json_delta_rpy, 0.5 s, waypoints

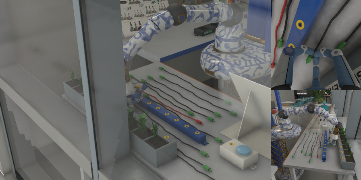R 616 -58 18, -24 0 -97, 97 1 -24, 3, tips 0 -14 133, 1 2 132, -10 7 130. Base. Camera 1569 1372 1013, -50 -73 -47, -81 58 -5

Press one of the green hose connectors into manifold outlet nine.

{"arm": {"position": {"x": 15.9, "y": -77.9, "z": 63.1}, "rotation": {"roll": 10.6, "pitch": -8.3, "yaw": -22.2}, "grip": 0.00, "thumb": {"thumb_x": 0.0, "thumb_y": 8.0, "thumb_z": -4.8}, "index": {"index_x": -8.0, "index_y": -5.8, "index_z": -5.6}, "middle": {"middle_x": 4.6, "middle_y": -3.1, "middle_z": -2.6}}, "base": {"forward": 0.1, "left": 0.0, "turn_left": 0.0}}
